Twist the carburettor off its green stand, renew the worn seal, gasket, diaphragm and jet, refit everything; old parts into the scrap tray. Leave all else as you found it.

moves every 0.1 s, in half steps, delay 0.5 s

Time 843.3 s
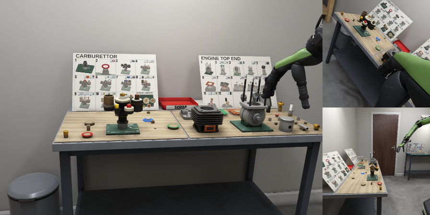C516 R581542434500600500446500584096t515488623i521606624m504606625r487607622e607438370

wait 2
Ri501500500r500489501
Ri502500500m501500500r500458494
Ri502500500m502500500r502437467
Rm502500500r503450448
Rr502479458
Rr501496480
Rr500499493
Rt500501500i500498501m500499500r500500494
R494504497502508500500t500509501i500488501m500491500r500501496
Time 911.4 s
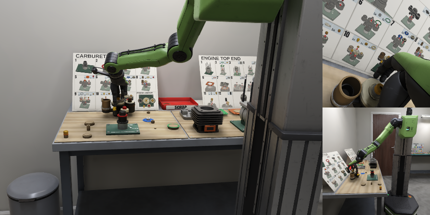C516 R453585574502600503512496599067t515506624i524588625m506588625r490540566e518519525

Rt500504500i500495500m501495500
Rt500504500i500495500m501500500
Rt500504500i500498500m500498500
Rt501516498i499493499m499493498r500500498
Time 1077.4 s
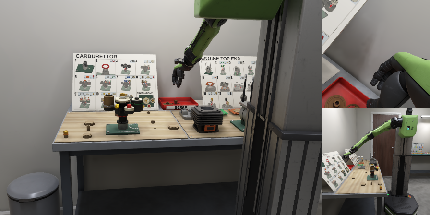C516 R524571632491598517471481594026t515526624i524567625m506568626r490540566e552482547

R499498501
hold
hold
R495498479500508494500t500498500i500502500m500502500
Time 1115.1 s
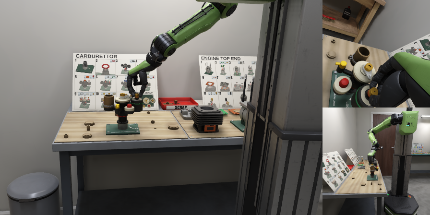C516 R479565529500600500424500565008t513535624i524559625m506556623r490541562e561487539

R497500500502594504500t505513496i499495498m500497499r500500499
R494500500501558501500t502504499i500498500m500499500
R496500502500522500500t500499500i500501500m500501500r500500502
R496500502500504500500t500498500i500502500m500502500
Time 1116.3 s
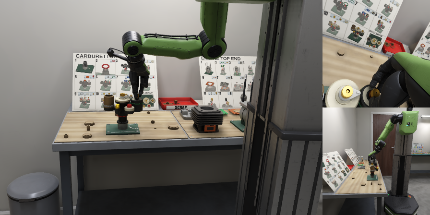C516 R478565530499600495512505599017t512530624i524563625m506561624r490542559e550510521

R501500499501400501500
R500500497503400497500m500502501r500500504
R499500499504406496500t502505500i500497500m500498501r500500505
R499498499503442497500i500496500
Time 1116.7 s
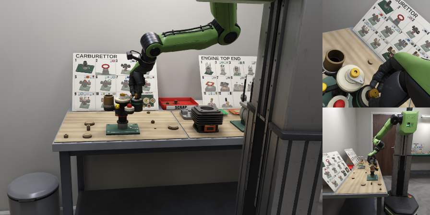C516 R478565529501600499441501581017t513529624i524562625m506561624r490542559e561492535

Rt501505500i500496500m500496500
Rt501502499i499500500m501500500
R501500499499508501500t501508498i499499499m500499499r500500499
R499500499496544502500t502512496i499496498m500497498r500500497
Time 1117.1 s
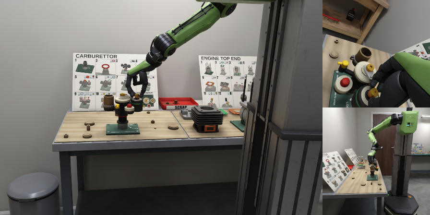C516 R478565529500600503402500518018t513530624i524563625m506563625r490541563e553469550

R499500501494580503500t502514496i499494498m499495498
R499500501496596504500t503515495m500495498r500500497
R497500500499602501500i499494498m500497499r500500497
R496500499497604497500t503516495i499493498m500497499
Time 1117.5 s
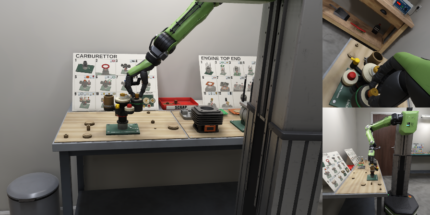C516 R478565529500600503400500501012t514533624i524560625m506560625r490541566e551467551

R494500500494602495500i499492498r500500497
R494500503493602496500t504516495
R496500502494602497500r500501497
R497500503497602500500
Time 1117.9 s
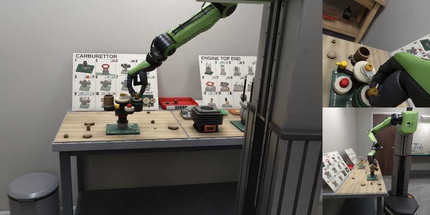C516 R479565529499600500417499556009t514535624i524560625m506557623r490541562e561487539

R499500501500594503500
R499500501503560503500t506517494r500501498
hold
R499500501500504500500
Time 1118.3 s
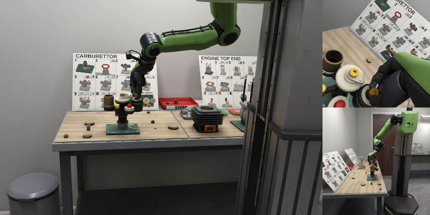C516 R478565529500600496480504598008t512534624i524558625m506556623r490541559e553508523

hold
Rt504512496i499495498m500498499r500501500
R497502503500500497500t501504499i499498499m500499500r500501500
R497504503t500499500i500501500m500501500r500499500
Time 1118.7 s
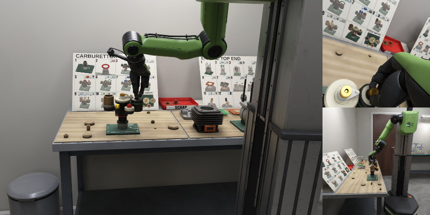C516 R478565529497600497534504594008t512535624i524558625m506557623r490542556e545514517

R497504503t500498500i500502500m500503500r500499500
R497504503499492499500t500498499i500504500m500505500
R497502503499458499500t501498500m500505501
R499502501497420500500
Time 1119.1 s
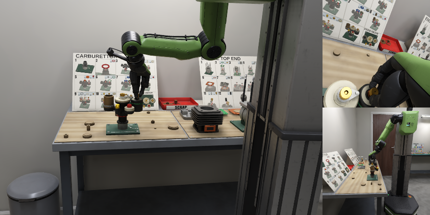C516 R478565529498600497534504594009t513534624i524558625m506556623r490543556e544514516

R500500500501402501500
R501500499504400501500
R500500497506400503500m500499500
R500500497506400505500
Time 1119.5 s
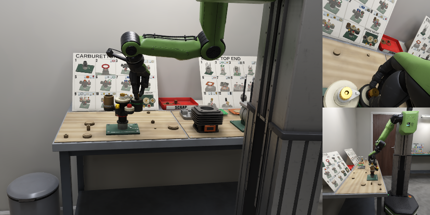C516 R478566529499600496528504596014t512531624i524561625m506558622r490542556e547513518

R501500499503398506500
R500500500500398503500
R499500499500400500500t501500500i500501500m500502501r500499505
R499500499501406499500t502505500i500498501m501500502r500498510
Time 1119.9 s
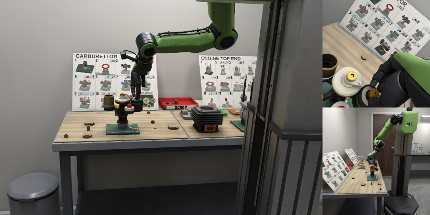C516 R478566530502600498458503591017t513529624i524563625m506561623r490542556e560499530

R500498500501442499500i500497501m501498502
R501498499499482499500t501505500i500496500m500497501
Rt501503499i500499499m500500499
R500500500499510501500t501507498i499498499m500499499r500500499
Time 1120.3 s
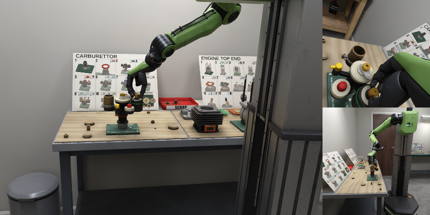C516 R478566530499600501406499535017t513530624i524563625m506560623r490542556e556473547

R497500500499544501500t502512496i499495498m500496498r500500497
R499500499499578501500t502514496i499493498m499495498
R499500499499596501500t502515495m499496498r500500497
R497500500500602500500t504515495i499494498r500500497
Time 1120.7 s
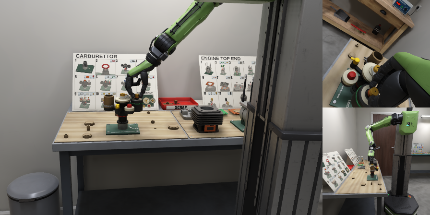C516 R478566529500600501400500501012t514533625i524560626m506559626r490540565e551466551

R494500500498602496500t504516495i498492498m500497499
R494500500494602495500r500501497
R494500503493602496500t505516495
R494500503494604497500t507516494i498492497r500501497
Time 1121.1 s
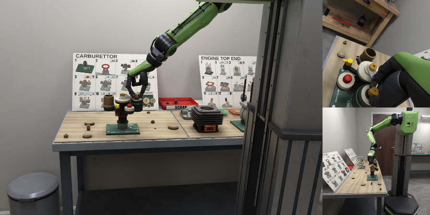C516 R479566530499600500408499540008t513535624i524560625m506556624r490540563e560480543

R497500503499604499500
R497500503501594501500t506513496i499495498
R496500502503558500500t502504499i500498500m500499500r500500501
Rt500499500i500501500m500501500
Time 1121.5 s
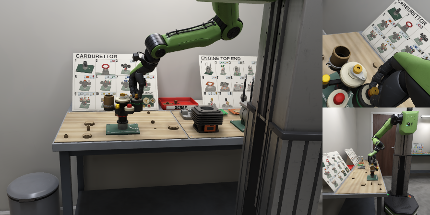C516 R479566529501600496470504595007t511535624i524558625m506555623r490541559e557504526

R497500503t500498500i500502500m500502500
R497500503499494499500t501497500i500504500m500504500
R497500503499458499500t501497500i500504500m500504500
R497500500497422500500
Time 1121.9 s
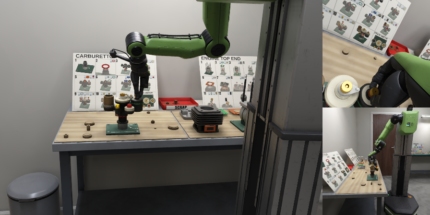C516 R479566529498600496530504595007t511535624i523558625m506555623r490541557e545514517

R501498499501404501500t501499500
R501500499503400503500r500500501
R500502497506400503500t501500500m500501500r500499502
R500500497507398504500t502500500m500502501r500499504
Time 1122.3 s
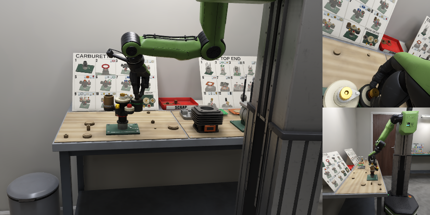C516 R478566530499600496528504596014t510531624i524561625m506558623r490541558e547513518

R500500497503398506500t503500500i500501500m501503501r500499505
R501500499500400503500m501503501r500500505
R500500500500400500500t502500500m500502501
R499498499499406499500t501504500i500497500m500498501r500500502
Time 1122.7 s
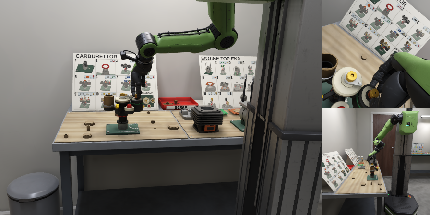C516 R478566530501600498449502586017t511529624i524563625m506560623r490541559e560499530

R499498499499442499500m500497501
Rt501504500i500496500m500496500
Rt501499500i500496500m500496500
R500500500499510501500t501502499i500501500m500499499
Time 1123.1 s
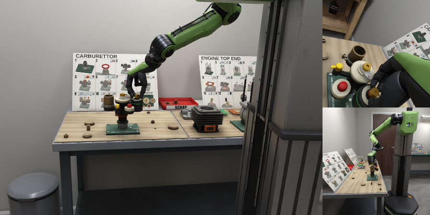C516 R478566529499600501406499535019t514529624i524564625m506563624r490540564e557474547

R499502501499544501500t501508498i499498499m500498499r500500498
R500502500500580500500t501512497i499497498m500497498r500500497
R501500499500596500500t501512497i499496499
R499500499499600499500t503513496i499496498m500497498r500500497
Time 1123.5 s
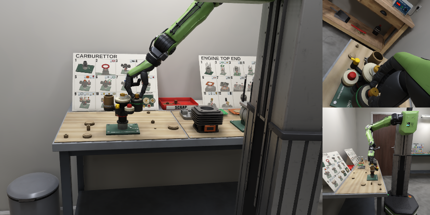C516 R478566529500600500400500501013t514532624i524560625m506560625r490540566e551466551

R496500499497602497500t504512496i499493498m500497499r500500497
R493500499494602495500t505513496
R493498502494602495500t505514496i499492498m500497499r500501497
R494498503494602497500
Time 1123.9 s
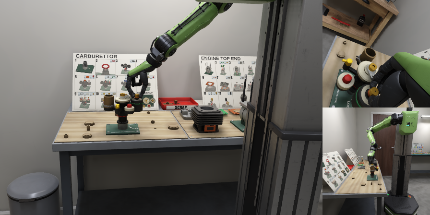C516 R478566530499600500408499540010t513534624i523560625m506557624r490540563e560481543

R496500502497602500500t507515495r500501497
R496500502501594501500t506511497i499496499
R496500502503558500500t502504499i500498499m500499500r500500501
R494500503501520499500t500499500i500501500m500501500
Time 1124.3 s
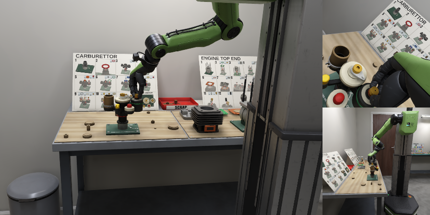C516 R479566529501600497462503592007t512535623i523559625m506555623r490540560e557504526

Rt500498500i500502500m500502500
R496500504500492500500t501497500i500503500m500503500
R497500503499458499500m500502500
R497500500497420500500i500501500
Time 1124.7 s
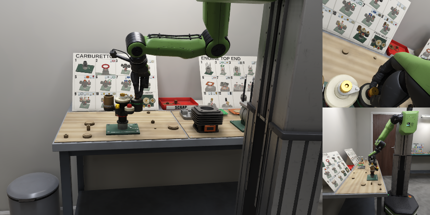C516 R479566529498600496533504594008t511534624i523559625m506555623r490541557e545514516

R500498500501404501500m500501500
R501500499503400503500t501501500i500499500
R500502497506400503500
R500500497506398505500
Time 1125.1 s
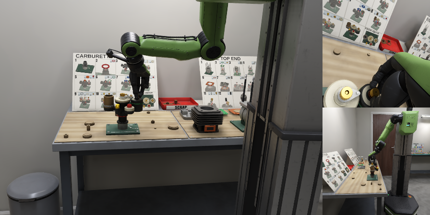C516 R478566530499600496528504596014t510531624i523561625m506558623r490541559e547513518

R499500499503398506500
R500500500500400503500
R500500500500400500500
R500498500499406499500t503504501i500498501m500500502r500499507
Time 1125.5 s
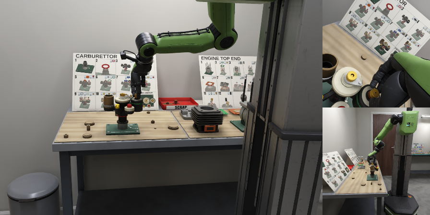C516 R478566530501600497457503590015t512530624i523562625m506559623r490541559e560499530

R500498500499442499500m500499502
Rt502502500i500499500m500501501
Rt501506498i500499499m500500499r500500501
Rt502512496i499496498m500497498r500500497
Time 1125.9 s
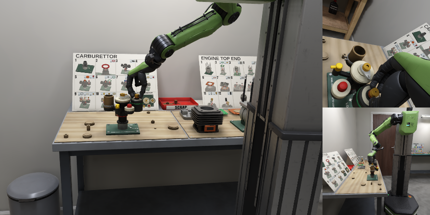C516 R478566529499600501406499535015t512531624i524561625m506559623r490541559e557474547

Rt502516494i499493497m499494497
Rt502514495r500500497
Rt502515495i499491497m500495498r500500497
Rm500497499
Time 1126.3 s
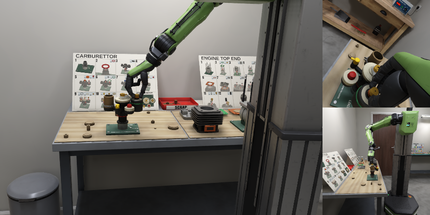C516 R478566530500600500400500501012t514532625i524560625m506559625r490540566e551466551

R497498497500522500500r500500497
R497500497499562501500r500501497
R497500497501592501500
R497500497501600499500
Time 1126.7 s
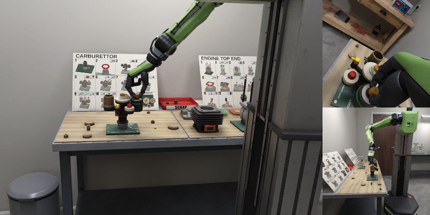C516 R479566530500600500400500501008t514535624i524560625m506556623r490540562e551466551

R494500497497602497500i498493498r500501498
R494500500496602496500
R496500502493602496500
R496500502494602497500
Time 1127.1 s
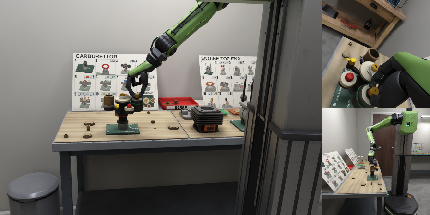C516 R478566529499600500405499531007t512535624i524559624m506556623r490541558e559478545

R497500503496602499500
R499500501500602500500
R499500501501580499500t503508498i499497499m500499500
R499500501501538499500t501500500i500501500m500500501
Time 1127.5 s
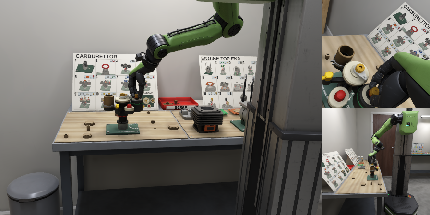C516 R478566529501600497453503588007t511535624i524559625m506556623r490542556e558502527

R499500501t500499500i500502500m500501500
R499500501500500500500t501498500i500503500m500503500
R499500501499476499500t501498500i500503500m500504500
R499500501499438499500i500502500
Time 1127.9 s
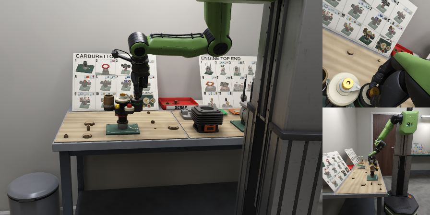C516 R478566529498600495525505597007t511535624i524559625m506557623r490542556e545514517

R500500500500412500500t501499500m500501500
R501500499501402501500
R500500497506400503500t500500499
R500500497507398504500
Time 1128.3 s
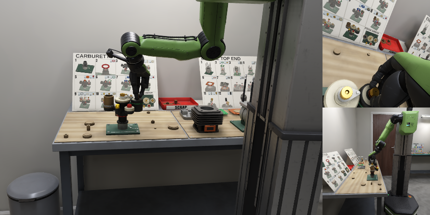C516 R478566529498600496532505595013t511532624i524561625m506559623r490542556e545514517

R500500497506398505500
R501500499502398504500
R501500499500400503500
R499500499500400500500r500499502
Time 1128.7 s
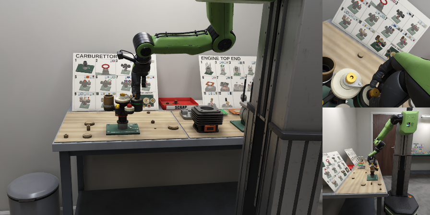C516 R478566529501600497467504594016t512531624i524562625m506561624r490542556e558502528

R500498500499422499500t503503502i500497501m501499502r500498510
R500498500497464500500t503503502
Rt503504501i500496500m500497501
Rt502503499i499499500m500500499
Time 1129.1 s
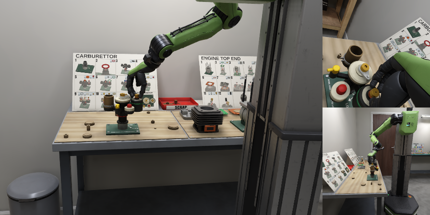C516 R478566529499600501410499544016t512531623i524562625m506561624r490542556e558477545

R500500500500524500500t502508497i499497499m500498499r500500499
R499502499500564500500t501504499i500498500m500499500r500500501
R499500499500590500500t501507499i500497499m500498500r500500499
R499500499500600500500t503513496i499495498m500496498r500501498
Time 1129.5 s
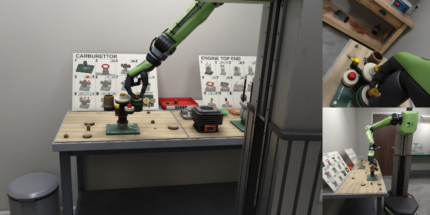C516 R478566529499600500400499501014t514531625i524560626m506560625r490540565e551467551

R497502500498602496500t504520494i498492497m500493497r500500497
R496500499496602496500t504517494m500495497r500500497
R494500500493602496500t504517494i498491497r500500497
R496500502493602496500r500500497
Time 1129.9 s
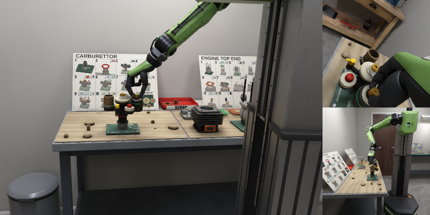C516 R478566529499600500405499532011t513533624i524559626m506558625r490540566e559478545

R497500503497602497500r500500497
R499500501500602500500
R499500499503578500500t503509498i499496499m499497499
R500500500501536499500t501500500i500501500m500499500r500500502
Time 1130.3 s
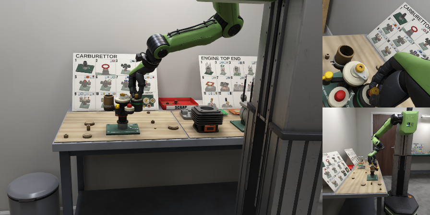C516 R478566529500600497454503589008t513535624i524559625m507558624r490540562e558502527

R499500501t501498500i500502500m500501500r500500502
Rt501497500i500503500m501503500
R499500501499478499500t501497500i500504500m500504500
R499500501497438500500
